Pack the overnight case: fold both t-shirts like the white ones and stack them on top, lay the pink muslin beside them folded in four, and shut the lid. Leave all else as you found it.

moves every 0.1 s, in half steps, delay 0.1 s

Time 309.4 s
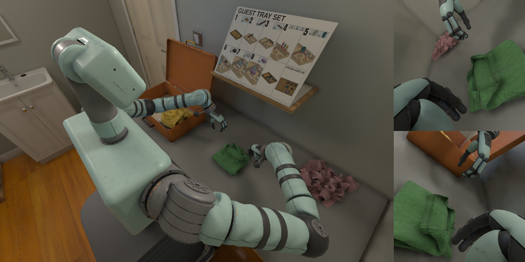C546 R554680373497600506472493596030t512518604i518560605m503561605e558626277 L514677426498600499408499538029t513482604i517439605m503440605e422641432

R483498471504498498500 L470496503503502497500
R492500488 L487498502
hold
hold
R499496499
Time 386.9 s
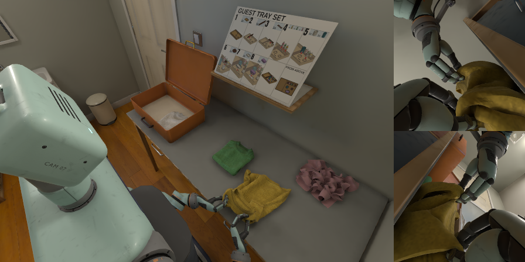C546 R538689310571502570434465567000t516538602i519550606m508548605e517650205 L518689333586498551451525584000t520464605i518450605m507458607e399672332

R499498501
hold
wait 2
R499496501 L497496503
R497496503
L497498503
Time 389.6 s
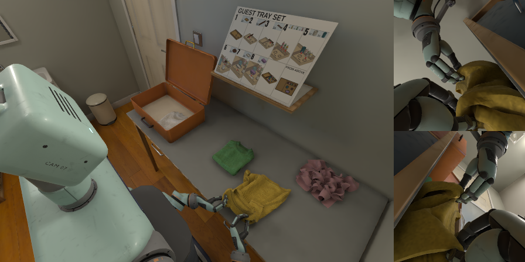C546 R538689311571502570434465567000t516537602i519550606m505548605e517650206 L518689333586498551451525584000t519464605i518450605m504459607e398672333

R500502497t499501499i499493497m500498498 L496504502t494504500i500503501m500494499
R498502496500502497500t498490502i500501499m500503499 L494502500501500501500t494509499i500498500m500489499
R498502496t497490503i499500500m499502500 L494502500t496505500i500501500m500494500
R498500496500500500500t497486502i500506500m499507500 L493500499t498508500i500495500m501492500
R497498494t499493501i500504500m500504500 L492498500t500503500i500497500m500498500
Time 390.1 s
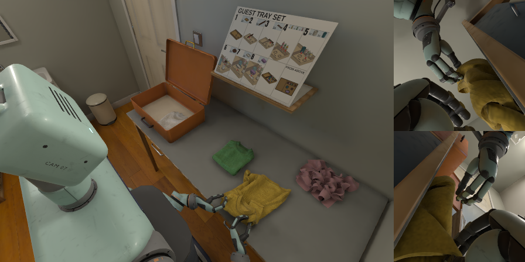C546 R538690309572501570435466568009t513529604i517551605m504551605e517650206 L517690333586499551451524584010t512472604i518450606m503448605e398672332

R495498493t500494500i500506500m500506500 L490498499t501506500i500493500m500495500
R494498492t501499500i500502500m500502500 L487498496t501501500i500498500m500499500
R488496484t500495500i500505500m500505500 L477496493t500506500i500494500m500494500
R479494475t500498500i500502500m500502500 L468494490t500502500i500498500m500498500
R476492473t500494500i500506500m500506500 L463492490t500507500i500494500m500494500
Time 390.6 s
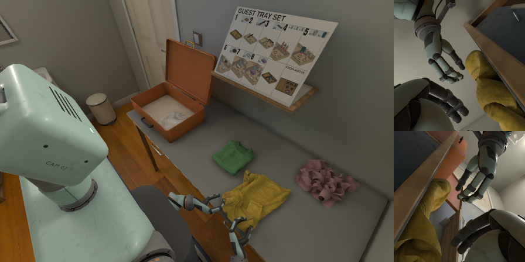C546 R536690306571502570435466567024t513521605i518558605m503558605e516649204 L513690332586499551451524584023t512479604i518443606m503442605e395671332

R478490477 L464492492i500495500
R487494488e480500487 L479494497t500504500
Re466510490
Re457516493 Li500500499
R497494500497500506500i500501500e458510489 L496494504496500504500i500499500m500499500
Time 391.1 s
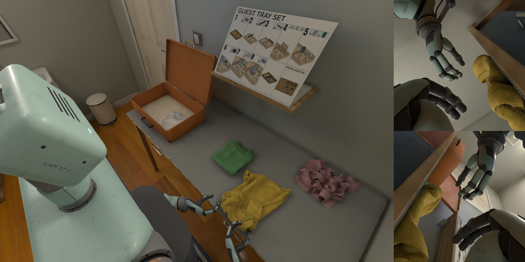C546 R533689302571501570434466567034t513516605i518563605m503563605e508649199 L507689330586499551451524584033t512484604i518437605m503438605e388670330

R496486499492502515500e471498481 L489486506491500510500
R494478500490506520500e482488478 L483478509485500516500i500499500
R494472500488506525500 L484472512482500519500
R493466502488506527500 L488466513482500519500
R493462505488506527500 L488464513482500519500
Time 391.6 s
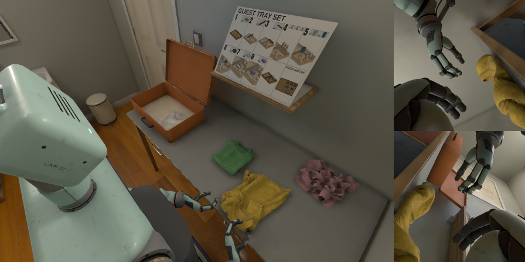C546 R532685302572520567443461573035t513516605i518563605m503563605e503647194 L504685332585516550448527581034t512484604i518437605m503437605e383670335

R495462506488506527500 L486462515482500519500
R493462507487504526500 L486460515480500519500
R493464507488504525500 L485464516480500519500
R493468507490506526500 L487468518482498519500
R496470507490508526500 L487472520481494518500
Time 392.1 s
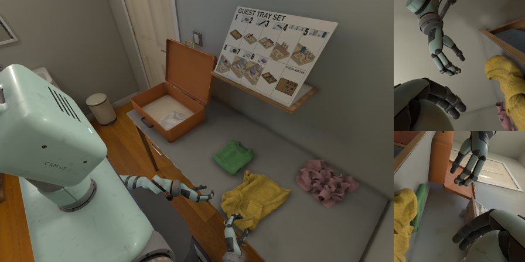C546 R530676303566548558460457581035t513516605i518563605m503563605e490648191 L500676336579543544441531575035t512484604i518437605m503437605e381668348

R498472509490508523500 L485472522479490514500
R499474513488508522500 L487474523478486512500
R501478514490510523500 L488476527478484515500
R502478515490510523500 L490476532478484515500
R505478518490508523500 L490478534479484514500
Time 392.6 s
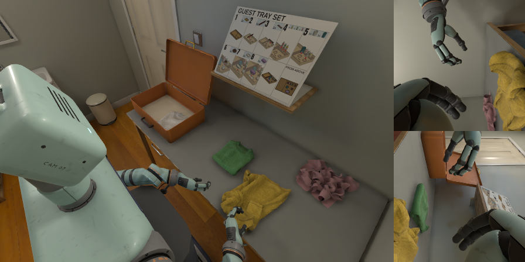C546 R530670306557567548477458588035t513516605i518563605m503563605e474659204 L496670343566562542428536560035t512484604i518437605m503437605e381668347

R508478521490510523500 L492478539478484512500
R507478522488510522500e500534568 L492478541477486514500
R508480524488510522500e520530561 L491478543478486515500e521504503
R510480525491508522500e545524549 L491480546479484514500
R511482526491508522500e555522550 L492482547479484514500
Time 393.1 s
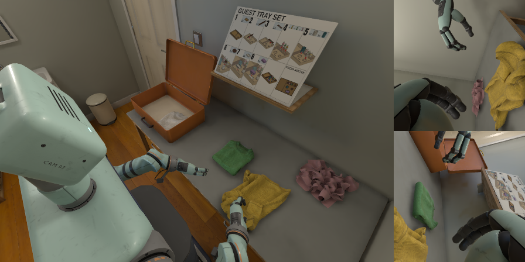C546 R531665311545582536493463593035t513516605i518563605m503563605e478667220 L493665355551578535416536541035t512484604i518437605m503437605e386669348

R513482528490510523500e559518554 L494482548478484515500
R511482529490510523500e569510549 L494482551477484514500
R511482529490510523500e567506551 L492482553478486512500
R511486526492508520500 L492486547484488512500
R508488521495506514500 L494490536488490510500
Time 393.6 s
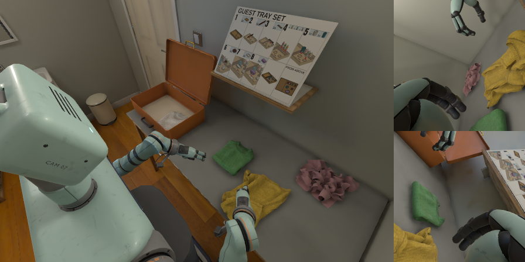C546 R534662318531592525507471595035t513516605i518563605m503563605e492670232 L491662367538589525408532524035t512484604i518437605m503437605e392669354

R505492510496504507500 L495492520492494506500
hold
R497496497
hold
hold
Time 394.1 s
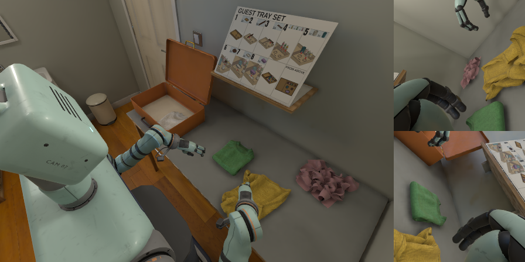C546 R535661320527594523511474596035t513516605i518563605m503563605e496670238 L490661371533592521406530519035t512484604i518437605m503437605e394668359

hold
hold
R499500499
L500498497
hold
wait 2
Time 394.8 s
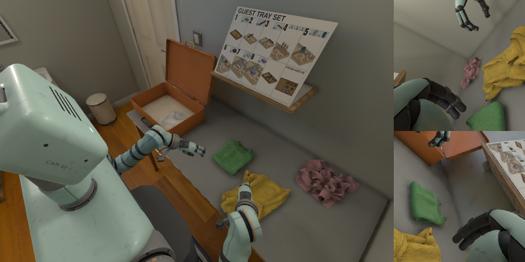C546 R535662320527594523511474596035t513516605i518563605m503563605e496670237 L490661370533592521406530519035t512484604i518437605m503437605e395668358

B503503500
B512511499
R500498503 L499498504 B524521499
R501500514499500501500 B534530499
B540535499
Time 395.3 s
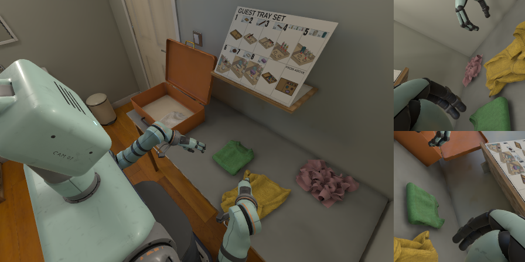C546 R536661327527593523511473596035t513516605i518563605m503563605e497670244 L491660378534592522407530519035t512484604i518437605m503437605e395668366

B541536498
B538533498
B531526499
R498494485 B520517499
hold
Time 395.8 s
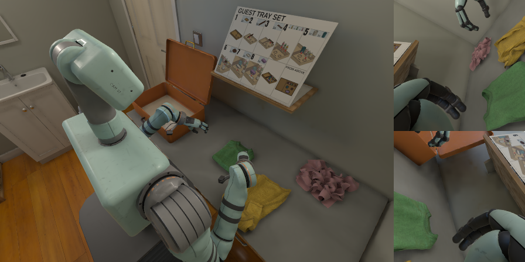C546 R539662357526594522512474596035t513516605i518563605m503563605e500670271 L495662407534592521407530519035t512484604i518437605m503437605e399668393

hold
hold
hold
hold
hold
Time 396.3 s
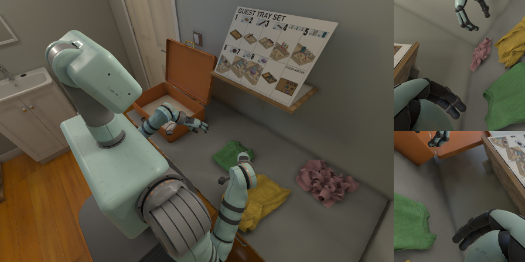C546 R539661355526594523512473596035t513516605i518563605m503563605e500670273 L495661406534592521407530520035t512484604i518437605m503437605e399668395

hold
hold
hold
R504500501499496501500t500499500m500501500 L488496511497494503500t500502500i500499500m500499500
R512504511496492504500i500501500 L475496531495488506500t500503500i500497500m500497500
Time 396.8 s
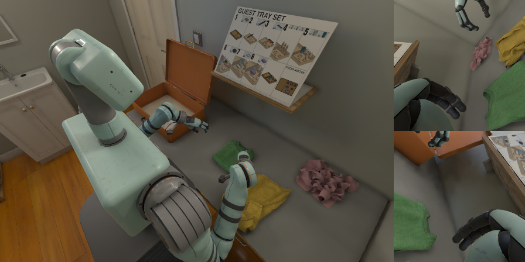C546 R540661356526594523512474596035t513516605i518563605m503563605e500670273 L495661407533592521406529519035t512484604i518437605m503437605e399668395

R517506518496490507500m500501500 L464496549492482509500t500504500i500496500m500496500
R519510520495486509500t500498500i500501500m500501500 L455498559489478509500i500498500m500498500
R522510520495484509500m500501500 L451496561488478511500t501505500i500496500m500496500e475488518
R521510519495486509500i500501500m500502500 L448496561489476512500t501503500i500498500m500498500e478488521
R518510519495486509500 L448496561489476512500t500506500i500495500m500495500e476484524
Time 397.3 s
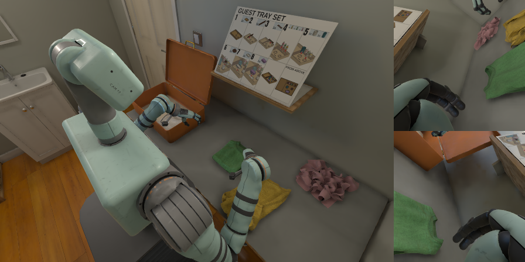C546 R545665361516597520501479598038t512514605i518564605m503564605e510668276 L483661422522596517402522499044t513489604i518432605m503432605e394665400

R518510519495484509500i500501500 L448498561489476512500t500502500i500498500m500498500e474482525
R517510520496484507500 L444498565491476510500t500505500i500495500m500495500e470480521
R514512521495486506500 L440500567492476509500t500502500i500498500m500498500e466482517
R511512521495486506500 L436504569490474508500t500505500i500495500m500495500e464482510
R510512522496486504500 L433510572490474508500t500502500i500498500m500498500e465484506
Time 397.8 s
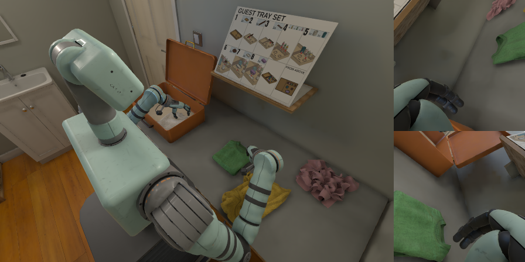C546 R550669368505599516487485598039t512514605i518565605m503566605e521664283 L465662442508599509405511472055t513495604i518426605m503427605e384659406

R508512524497486506500 L433516572492476506500t500505500i500495500m500495500e469486502
R507514522497486506500 L435520566492476506500t500502500i500498500m500498500e473490500
R507514522496486504500 L446522557492474506500t500505500i500495500m500495500e484494499
R508516524496484504500 L456528546492476506500t500503500i500498500m500498500e493498496
R508518521496484504500 L465538533495480506500t500503500i500497500m500497500
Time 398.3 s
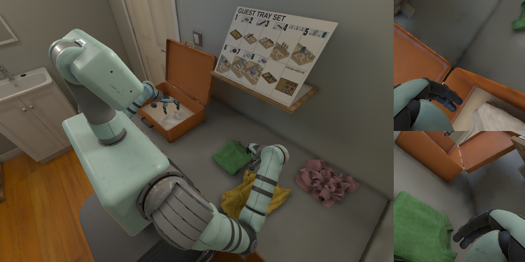C546 R552674375498599513474487596039t512514605i518565605m503566605e527661290 L449669459502600501413502450067t513501604i518421605m503421605e378657406

R508520518497486503500 L474550523499486504500
R508524518499486499500 L481568515501488501500
R508526518499484499500 L485582511501490501500
R505522512499488499500 L492572503500492500500e516524461
R503514508500492497500 L496552499
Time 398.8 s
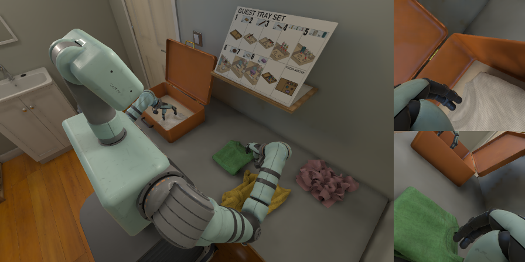C546 R554681380495599510462489592039t512514605i518565605m503566605e529658295 L445686463500600500419500442069t512502604i518419605m503420605e378661399

L499526499503498500500
R500498500
L500496497
L500496497500500500500
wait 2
L501494499
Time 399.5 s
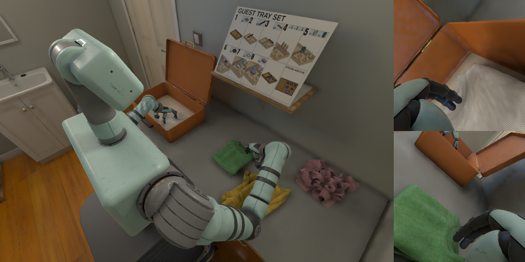C546 R554682381496599510460489591039t512514605i518565605m503566605e530658297 L444691464500600500420500440069t512502604i518419605m503420605e380663395

R500496497
hold
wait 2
L500498497
L500500497
L499504499
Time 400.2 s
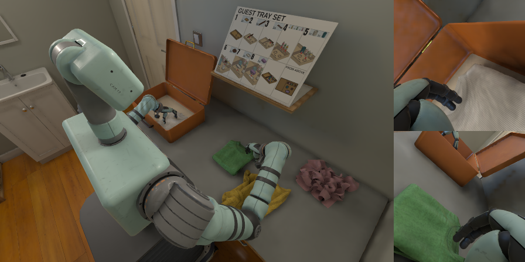C546 R554682381496599510460489591039t512514605i518565605m503566605e530658297 L445691464500600500420500440069t512502604i518419605m503420605e380663395

L499506499
L499508499
L499510499
L500508500
L500496497
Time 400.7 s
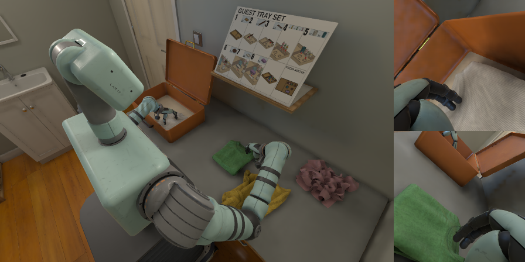C546 R554682380496599510460489591039t512514605i518565605m503566605e530658297 L444694464500600501420501440069t512502604i518419605m503420605e381663395

hold
hold
hold
L499496499
hold
hold
